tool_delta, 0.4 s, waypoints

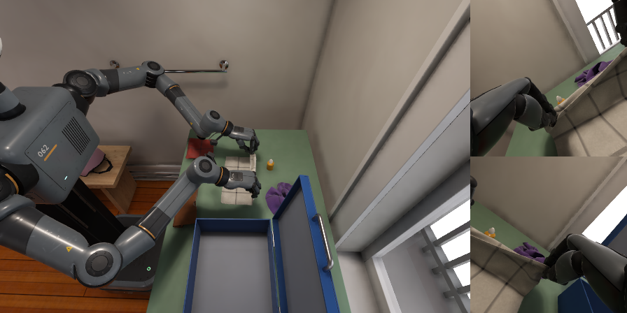R 49 709 455, 35 93 4, 94 -35 -3, 0, tips 16 40 124, 24 51 125, 6 49 125, -13 48 121. L 59 735 664, 36 93 -9, -93 37 3, 0, tips 15 -37 124, 23 -44 123, 6 -51 125, -13 -47 121. Base. Camera 825, -2 76 65, 100 2 0

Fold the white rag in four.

R500499501500500500501t503519493i499488495m500493496r500500500 L500501502t504479492i499507497m500507496r500500500 B500500500
